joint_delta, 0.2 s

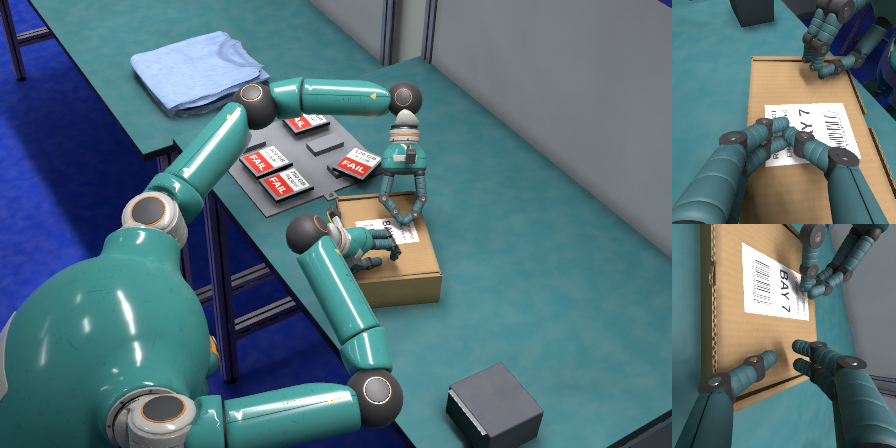R joints 114 26 -53 110 47 -98 89, 505 138 91, 66 35 -66, 71 -2 70, 16, tips 0 -17 145, 12 17 147, -12 17 147. L joints 125 78 -90 69 -31 87 -170, 570 239 90, -11 -68 -73, -99 14 2, 0, tips 0 7 144, 12 -2 146, -12 -2 144. Torso joints 368. Base. Camera 180 -1086 1327, 14 72 -67, 98 -17 2

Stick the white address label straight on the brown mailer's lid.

R496498493496499502499520t500480504i500500500m500500500 L495551505573492483514500t500499499i500500499m500498501 B500500500
